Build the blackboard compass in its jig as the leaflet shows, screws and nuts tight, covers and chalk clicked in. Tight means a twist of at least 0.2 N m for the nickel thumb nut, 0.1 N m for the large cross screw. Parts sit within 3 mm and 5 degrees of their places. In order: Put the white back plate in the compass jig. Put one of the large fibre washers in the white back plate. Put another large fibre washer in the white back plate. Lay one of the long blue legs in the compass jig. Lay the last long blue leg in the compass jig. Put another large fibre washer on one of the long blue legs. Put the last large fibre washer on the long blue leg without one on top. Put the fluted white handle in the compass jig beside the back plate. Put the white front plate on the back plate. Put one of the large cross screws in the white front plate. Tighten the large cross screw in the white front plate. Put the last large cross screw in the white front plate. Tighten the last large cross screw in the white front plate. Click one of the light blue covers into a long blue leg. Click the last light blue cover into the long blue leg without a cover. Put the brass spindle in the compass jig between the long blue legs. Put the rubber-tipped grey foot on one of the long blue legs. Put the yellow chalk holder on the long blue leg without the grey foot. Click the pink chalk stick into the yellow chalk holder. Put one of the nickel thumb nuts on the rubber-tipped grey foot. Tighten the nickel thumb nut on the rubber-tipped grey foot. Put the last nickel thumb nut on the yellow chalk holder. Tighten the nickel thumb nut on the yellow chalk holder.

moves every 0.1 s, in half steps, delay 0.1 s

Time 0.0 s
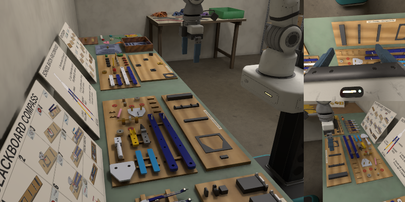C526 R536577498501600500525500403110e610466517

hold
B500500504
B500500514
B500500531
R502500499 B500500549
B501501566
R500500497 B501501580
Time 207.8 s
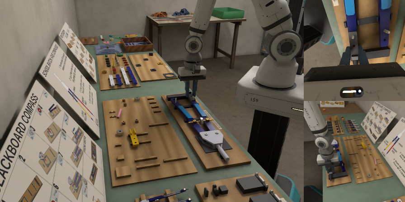C526 R540624507501600500401501485019e570477502

hold
hold
R500498500
R500486500
R496472495
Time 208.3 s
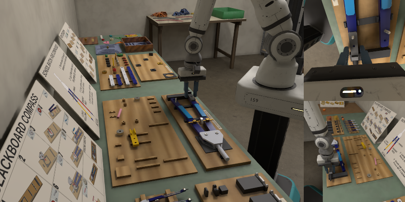C526 R540623507501600500401501485029e571477502

R485462479
R470460460
R452472438500498500500
R440488422
R434498414499498498500
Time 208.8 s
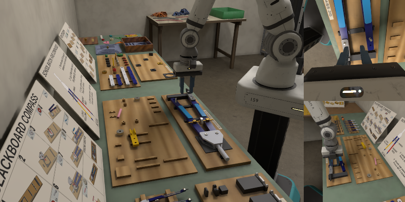C526 R531616495500600501401500485029e574474494

R433500413497498500500
R434500414498496501500
R434500414
R434500414
R434500414497498500500
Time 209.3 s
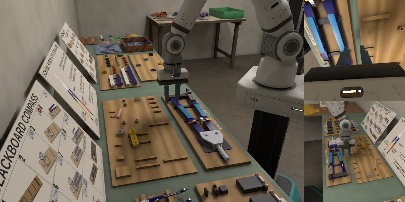C526 R514616473501600501402501483029e566480482

R434500414
R434500414500496500500
R434500414
R434500414498498501500
R434500414498498501500
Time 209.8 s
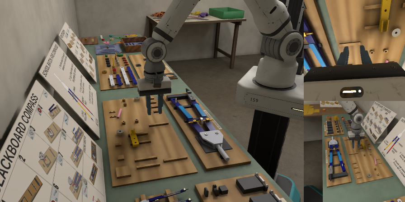C526 R496616451501600501402501480029e557489471

R435500416
R442504423498498501500
R451510437498498501500
R468518459
R485522479
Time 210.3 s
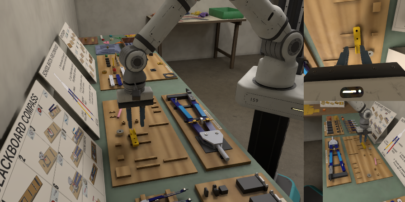C526 R483618433501600501402501479029e549501462

R495516494
hold
hold
hold
R500508500
R500516500
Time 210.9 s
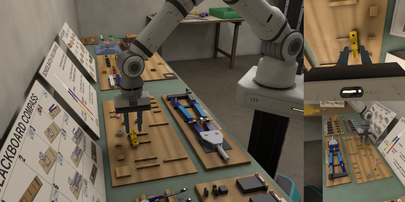C526 R482620432500600500402500479029e548503461

R500526500
R500528500
R500526500
R500522500
hold
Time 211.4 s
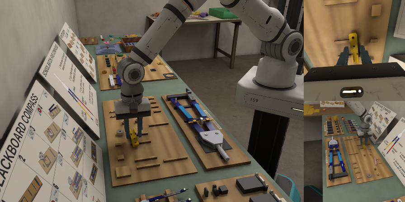C526 R482627432500600500402500479029e546506460

hold
hold
hold
R500500500500500500471
hold
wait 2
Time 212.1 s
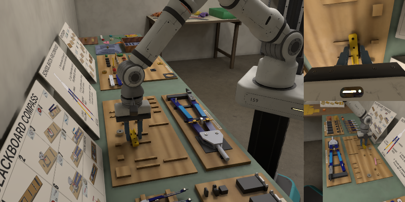C526 R482628432500600500402500479021e546507460

hold
hold
R501498502
R501488502
R501472502
R506452510
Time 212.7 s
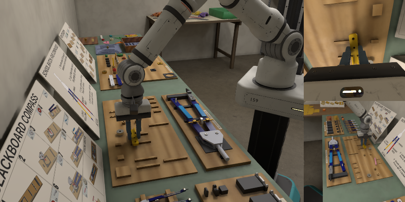C526 R482624432500600500402500479019e547505460

R515442524
R528452550500498500500
R541470575
R549488590502498499500
R551496593502498499500
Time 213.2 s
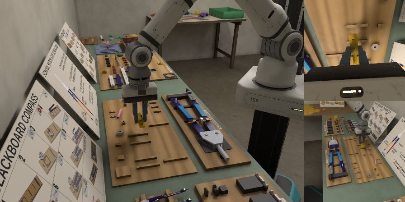C526 R490615447500600500403500477019e554493469

R553500592502496499500
R551500593
R551498593500498500500
R551498593500498500500
R551500593
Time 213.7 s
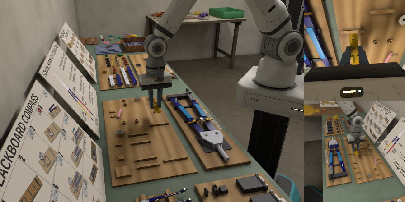C526 R504615471500600500403500475019e561484482

R551500593502498499500
R550500592502496499500
R550500589
R547502581
R540502571502498499500
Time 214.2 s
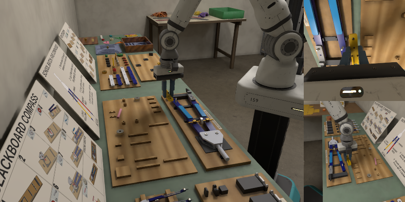C526 R517615494500600500404500473019e567478494

R529506552
R517508532
R507506515
R501502504500500500500
hold
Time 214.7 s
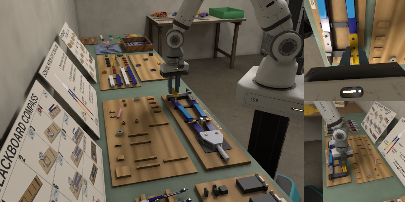C526 R521617502501600500404501472019e568478498

hold
R500506500
R500510500
R500512500
R500508500
R500508500
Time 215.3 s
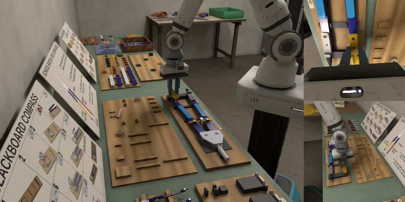C526 R521619502501600500404501472019e566479498

R500506500
R500504500
hold
hold
R500508500
R500516500
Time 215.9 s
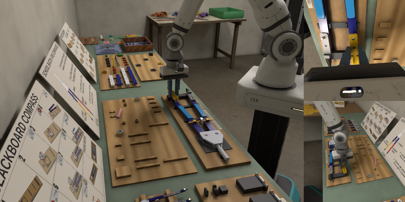C526 R521620502501600500404501472019e565480498

R500522500
R500520500
R500512500
hold
hold
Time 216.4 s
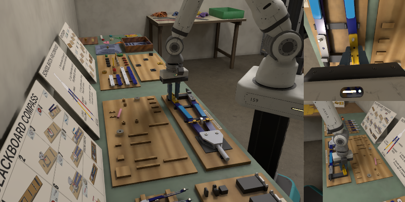C526 R521624502501600500404501472019e562482498

R500504500500500500514
R500504500500500500508
hold
hold
hold
hold
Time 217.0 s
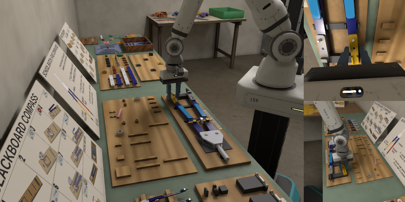C526 R521624502501600500404501472027e562482498

R500492500
R500480500
R488466495503502500500
R467458486508506501500
R439466476513510500500
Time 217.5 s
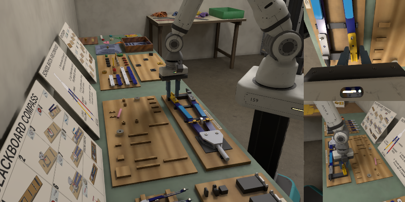C526 R518618500501600502403501474027e565479496

R416482467518514500500
R401494462521516500500
R398500459523518502500
R399500460523518502500
R401500462523518502500
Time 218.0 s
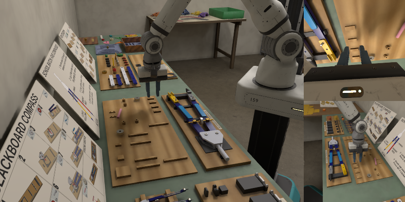C526 R494616491502598521401505489027e554489486

R398500461522516504500
R399500460522516504500
R406504462521516506500
R416512467518514506500
R438520477514508504500
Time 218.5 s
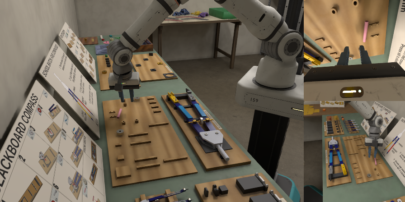C526 R469617481504592539400502504027e540507475

R467526489508504503500
R489522496
R497512500
hold
hold
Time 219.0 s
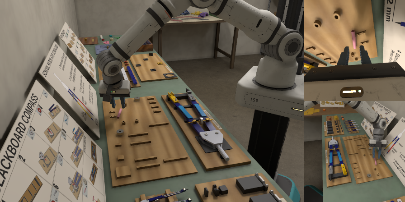C526 R464621480503591542400501506027e536514473

hold
R500498500500500500489
hold
hold
hold
R501504502
